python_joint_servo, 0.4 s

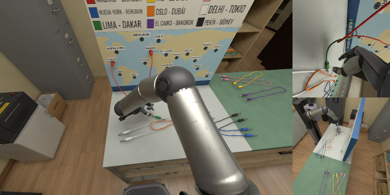R joints 119 -10 33 92 -88 -80 89, 488 -76 53, -21 -69 -69, 96 -29 0, 15, tips 12 20 104, 13 58 105, 6 36 63, -8 34 55. Torso joints 769. Base. Head -6 49. Camera 129 -8 589, 66 -7 -75, -10 -99 0
arm.servo_j([2.079, -0.173, 0.581, 1.612, -1.536, -1.402, 1.546])
arm.gripper.move(0.015)
arm.move_thumb(0.012, 0.020, 0.104)
arm.move_index(0.013, 0.058, 0.105)
arm.move_middle(0.006, 0.036, 0.063)
arm.move_ring(-0.008, 0.034, 0.055)
torso.move(0.769)
base.move(0.000, 0.000, 0.000)
head.move(-0.100, 0.850)

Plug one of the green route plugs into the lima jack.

arm.servo_j([2.081, -0.162, 0.568, 1.636, -1.548, -1.388, 1.562])
arm.move_middle(0.006, 0.036, 0.062)
